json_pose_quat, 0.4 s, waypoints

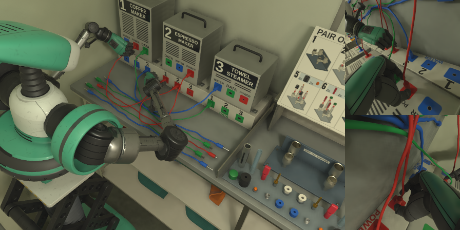R 641 30 40, 92 -5 -39, -6 96 -27, 12, tips 16 28 124, 16 67 126, 7 42 67, -10 40 61, -22 40 55. L 647 231 145, 90 -3 -43, 24 86 45, 12, tips 16 -28 124, 15 -67 125, 7 -43 69, -10 -40 60, -22 -41 55. Base. Camera -272 -699 983, 58 41 -71, 61 -79 4
{"right": {"position": [0.641, 0.030, 0.040], "rotation": [0.546, -0.098, 0.827, -0.096], "gripper": 0.012, "thumb": [0.016, 0.028, 0.124], "index": [0.016, 0.067, 0.126], "middle": [0.007, 0.042, 0.067], "ring": [-0.010, 0.040, 0.061], "little": [-0.022, 0.040, 0.055]}, "left": {"position": [0.647, 0.231, 0.145], "rotation": [0.519, 0.230, 0.812, 0.131], "gripper": 0.012, "thumb": [0.016, -0.028, 0.124], "index": [0.015, -0.067, 0.125], "middle": [0.007, -0.043, 0.069], "ring": [-0.010, -0.040, 0.060], "little": [-0.022, -0.041, 0.055]}, "base": [0.000, 0.000, 0.000]}

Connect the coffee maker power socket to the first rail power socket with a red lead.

{"right": {"position": [0.635, 0.031, 0.040], "thumb": [0.016, 0.027, 0.124], "index": [0.015, 0.067, 0.126], "middle": [0.007, 0.043, 0.073], "ring": [-0.010, 0.040, 0.064], "little": [-0.022, 0.039, 0.059]}, "left": {"position": [0.643, 0.231, 0.143], "rotation": [0.519, 0.231, 0.813, 0.131], "index": [0.015, -0.066, 0.126], "middle": [0.006, -0.043, 0.074], "ring": [-0.010, -0.040, 0.063], "little": [-0.021, -0.039, 0.059]}}
